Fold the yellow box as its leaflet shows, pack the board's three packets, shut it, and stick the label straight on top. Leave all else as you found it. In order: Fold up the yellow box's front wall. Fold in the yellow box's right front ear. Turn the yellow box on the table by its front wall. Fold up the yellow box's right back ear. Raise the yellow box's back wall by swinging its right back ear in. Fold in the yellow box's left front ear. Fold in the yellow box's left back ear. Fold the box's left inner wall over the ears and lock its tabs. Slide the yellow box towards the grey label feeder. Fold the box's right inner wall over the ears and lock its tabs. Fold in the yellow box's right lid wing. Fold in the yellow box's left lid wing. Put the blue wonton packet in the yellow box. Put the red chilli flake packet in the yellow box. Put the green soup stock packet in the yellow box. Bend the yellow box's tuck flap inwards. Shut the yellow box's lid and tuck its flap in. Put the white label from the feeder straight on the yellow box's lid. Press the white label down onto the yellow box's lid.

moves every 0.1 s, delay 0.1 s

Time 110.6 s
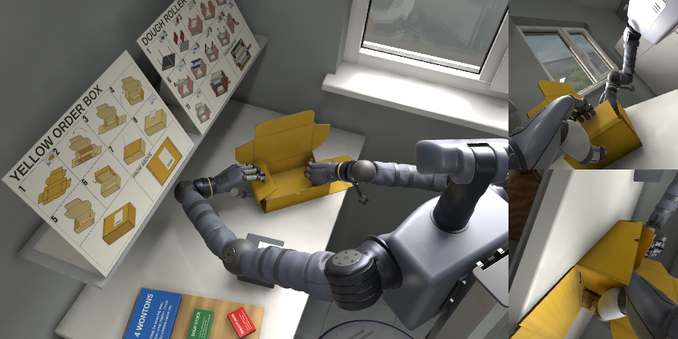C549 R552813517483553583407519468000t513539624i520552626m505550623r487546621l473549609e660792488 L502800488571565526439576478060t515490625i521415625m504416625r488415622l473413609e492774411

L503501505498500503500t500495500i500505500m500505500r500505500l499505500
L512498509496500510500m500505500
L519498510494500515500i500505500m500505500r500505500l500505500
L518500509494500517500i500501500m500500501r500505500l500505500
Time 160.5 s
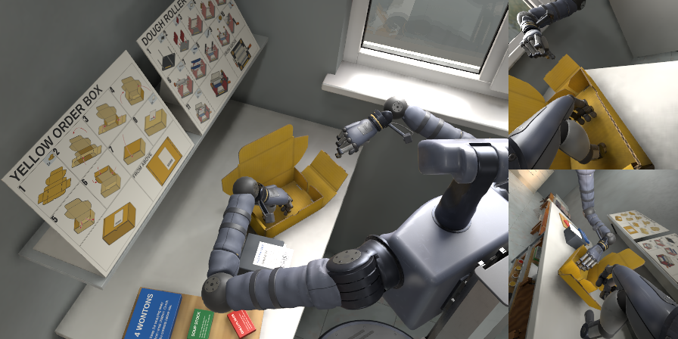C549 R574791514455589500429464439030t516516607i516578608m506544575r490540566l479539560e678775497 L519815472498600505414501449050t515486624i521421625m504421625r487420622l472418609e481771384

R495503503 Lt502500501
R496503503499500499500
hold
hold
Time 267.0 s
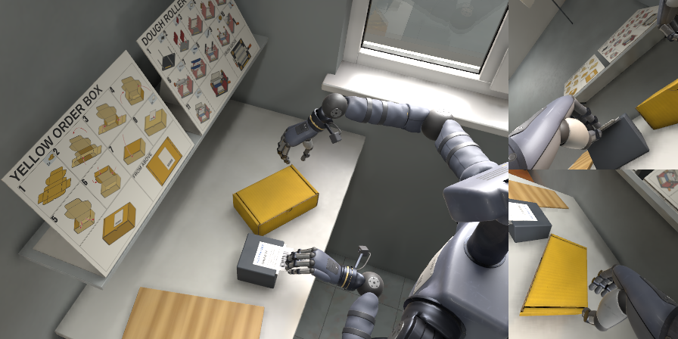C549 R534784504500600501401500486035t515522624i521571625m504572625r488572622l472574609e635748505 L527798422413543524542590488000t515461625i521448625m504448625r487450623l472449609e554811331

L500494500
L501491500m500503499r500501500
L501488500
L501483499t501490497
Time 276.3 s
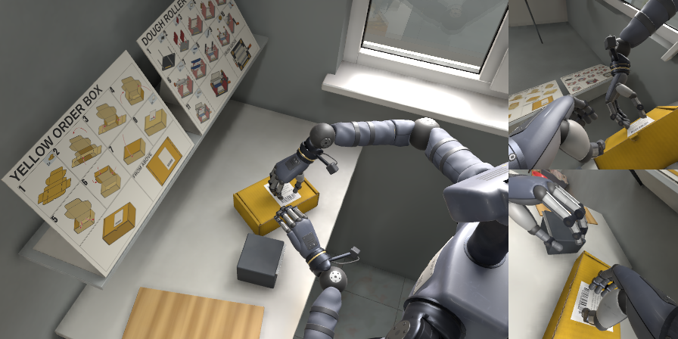C549 R528797479500600501408500461035t515522624i521572626m504572625r488572622l472574609e627755502 L526788450450544575524590463040t515481624i521426625m504426625r488425621l472423609e531799328

R500509500e501504499
hold
hold
hold
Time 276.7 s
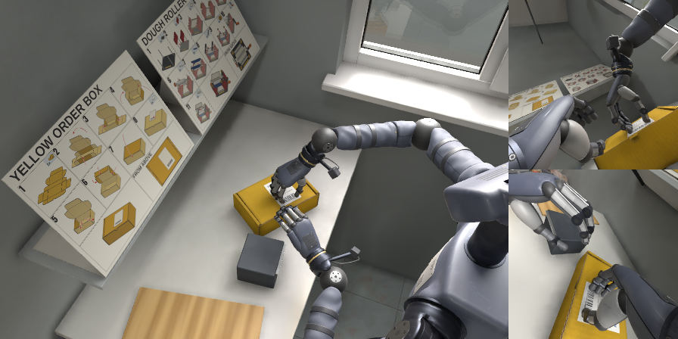C549 R528799478499600501408500461035t515522624i521571625m504572625r488572622l472574609e628755502 L526788450450544575524590463040t515481624i521426625m504426625r488425621l472423609e531799328

hold
Ri500501500
L499501501
hold
Rm500500501
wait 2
R500492501 L491493492t500505500i500495500m500495500r500495500l500495500
R501480502t500496500i500506500m499506501r500505500l500505500 L482486483
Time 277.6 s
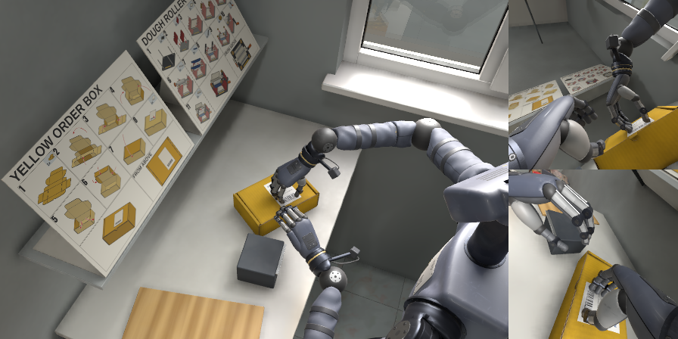C549 R528799478499600501408500461035t515521624i521572625m504571625r488572622l472574609e628755502 L526788450450544575524590463040t515481624i521426625m504426625r488425621l472423609e531799328

R505474504500502502500t500493500i500508500m500508500r500508500l501506500 L479483479
R511476507500505504500i500506500 L481484480e485483479
R520479515500509506500l500504500 L489489488
R526482522501511507500
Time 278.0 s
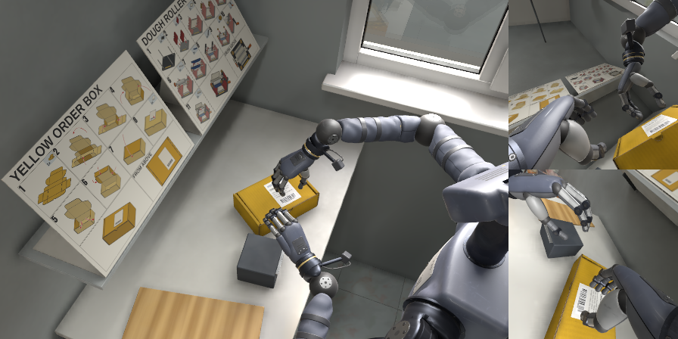C549 R531789480497600501407497464048t515516624i521579625m504579626r488579622l473580609e631752504 L517782442450544575524590463050t515485624i521421625m504421625r488420621l472419609e525793319

R529485525501512508500
R529485524501513509500
R529484523501513509500
R526485521500512508500
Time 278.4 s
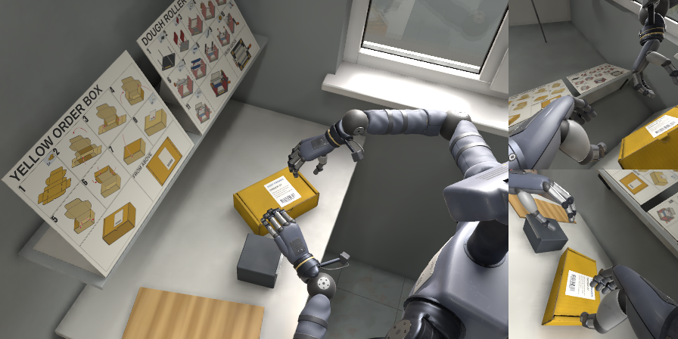C549 R542782491485599504403486482050t515515624i521579625m504580626r488580622l472582609e651749506 L517781441450544575524590463050t515486624i521421625m504421625r488420621l472418609e524792318

R516492513500507504500
R505498504
R499500500500500500500
hold
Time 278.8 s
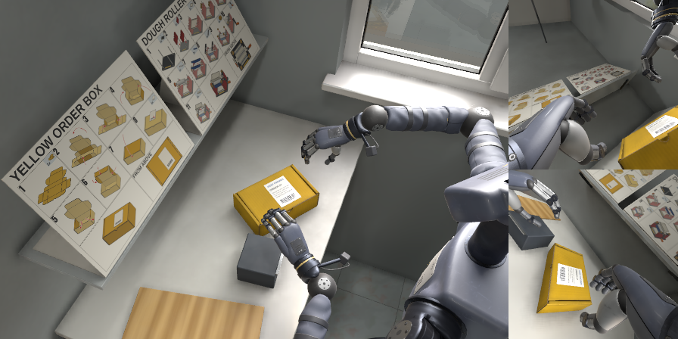C549 R550778497478597507403478493050t515515624i521579625m504580626r488580622l472582609e662746505 L517781441450544575524590463050t515486624i521421625m504421625r488420621l472418609e524792318

hold
hold
hold
hold
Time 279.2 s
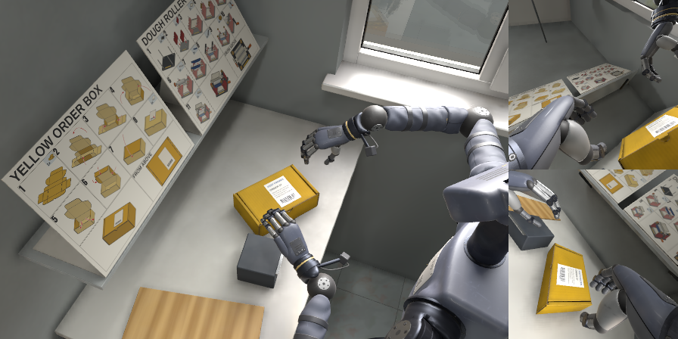C549 R549778496478597507403478493050t515515624i521579625m504580626r488580622l472582609e662746505 L517781441450544575524590463050t515486624i521421625m504421625r488420621l472418609e524792318

hold
hold
hold
hold
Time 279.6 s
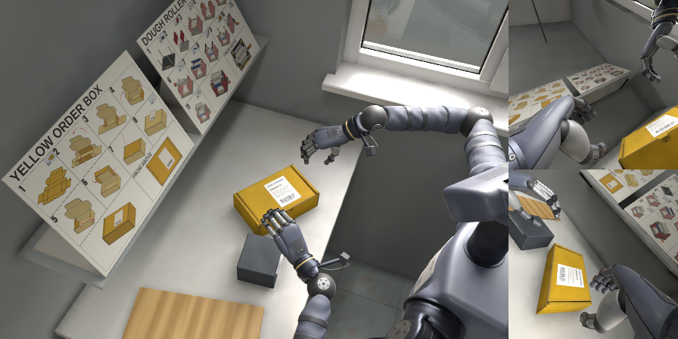C549 R549778496478597507403478493050t515515624i521579625m504580626r488580622l472582609e662746505 L517781441450544575524590463050t515486624i521421625m504421625r488420621l472418609e524792318

hold
hold
hold
hold
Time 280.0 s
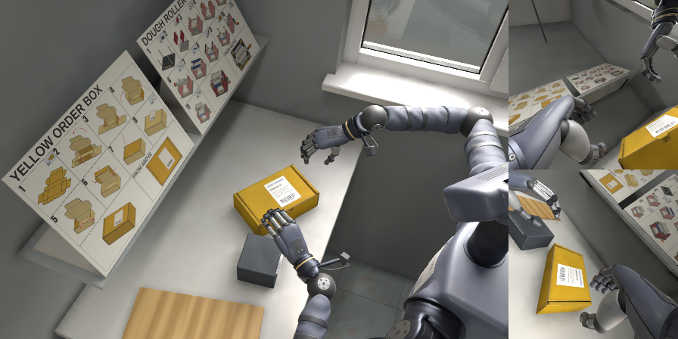C549 R549778497478597507403478493050t515515624i521579625m504580626r488580622l472582609e662746505 L517781441450544575524590463050t515486624i521421625m504421625r488420621l472418609e524792318

hold
hold
hold
hold
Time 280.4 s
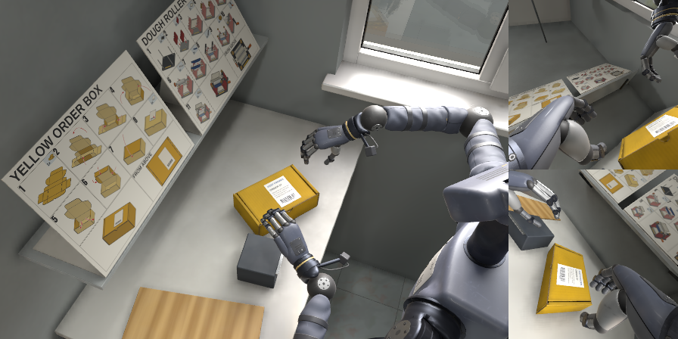C549 R549778496478597507403478493050t515515624i521579625m504580626r488580622l472582609e662746505 L517781441450544575524590463050t515486624i521421625m504421625r488420621l472418609e524792318

done
